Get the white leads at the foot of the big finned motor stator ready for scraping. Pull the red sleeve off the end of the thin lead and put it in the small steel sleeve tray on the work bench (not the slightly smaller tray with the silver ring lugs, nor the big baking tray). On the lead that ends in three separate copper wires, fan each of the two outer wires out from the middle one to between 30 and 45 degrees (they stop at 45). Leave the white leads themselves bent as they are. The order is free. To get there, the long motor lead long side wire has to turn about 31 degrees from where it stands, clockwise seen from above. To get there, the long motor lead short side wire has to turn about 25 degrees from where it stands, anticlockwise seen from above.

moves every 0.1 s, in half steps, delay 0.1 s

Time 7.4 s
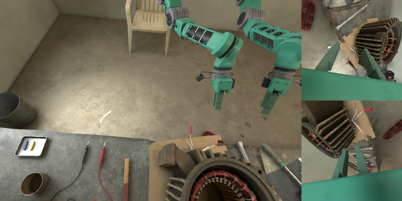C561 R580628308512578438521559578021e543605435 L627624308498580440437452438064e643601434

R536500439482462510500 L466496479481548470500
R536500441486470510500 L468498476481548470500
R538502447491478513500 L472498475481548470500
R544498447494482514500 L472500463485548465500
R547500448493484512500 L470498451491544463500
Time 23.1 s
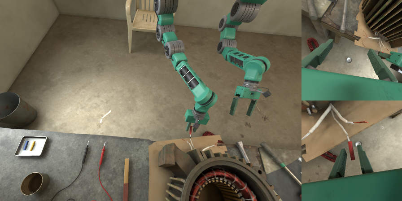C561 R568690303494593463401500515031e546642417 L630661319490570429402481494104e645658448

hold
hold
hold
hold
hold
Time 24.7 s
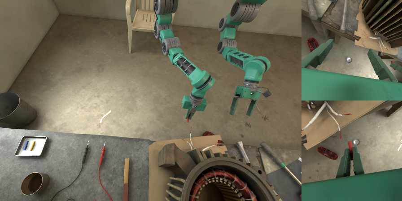C561 R560677317494592462401500515009e541645428 L630661319490570429402481494104e646658448

R403484444489504503500e472486477 Le500502500
R405494435489506503500
R404498427486508502500
R404498427484506503500
R405498429484506503500
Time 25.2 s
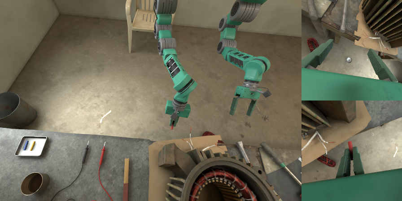C561 R536672303491589455402500519009e534642422 L630661319490570429402481494104e646658448

R409500434484506503500
R442500455
R475500480
hold
hold
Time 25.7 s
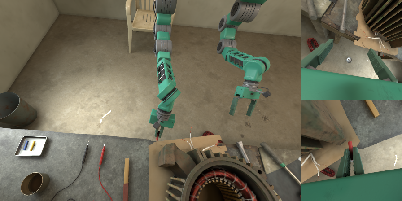C561 R519672290488584447403500523009e528640415 L630661319490570429402481494104e645658448

hold
hold
hold
B500496500
B500490500
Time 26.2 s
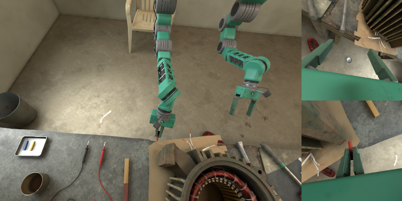C561 R519672290488584447403500523009e528641416 L630661319490570429402481494104e645658448

B500482500
B500474500
B500466500
B501459500
B501452500
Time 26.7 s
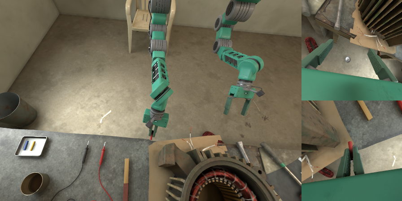C561 R509672291488584447403500523009e519641416 L620661320490570429402481494104e636658449

B501446501
B500441501
B500437501
B500433500
B501428500
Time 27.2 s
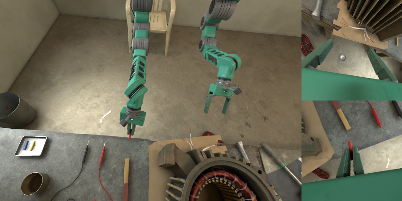C561 R482672292488584447403500522009e491641418 L593661322491570429402481494104e608658451

B501425500
B501424500
B500424501
B500423501
B500424501
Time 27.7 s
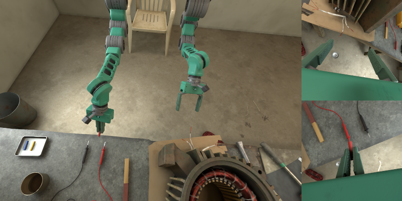C561 R444672295488584447403500522009e453641421 L555661324491570429402481494104e570658453

B501425500
B501428500
B500431500
B500434501
B500439500
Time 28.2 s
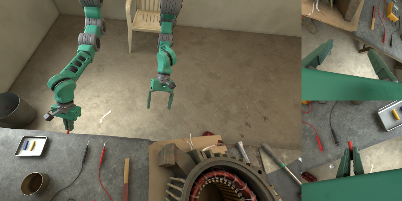C561 R406672297488584447402500522009e415641423 L517661326491570429402481494104e532658456

B500445500
B500450500
B500457501
B500463500
B500471500
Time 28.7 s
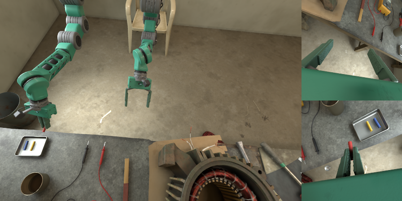C561 R379672299488584447402500522009e388641425 L490661329491570429402481494104e505658458

B500478500
B500487500
hold
hold
hold
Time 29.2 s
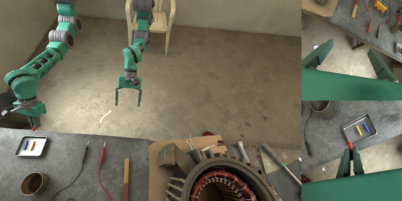C561 R369672300488584447402500522009e378641426 L480661329491570429402481494104e495658459

hold
hold
hold
hold
hold
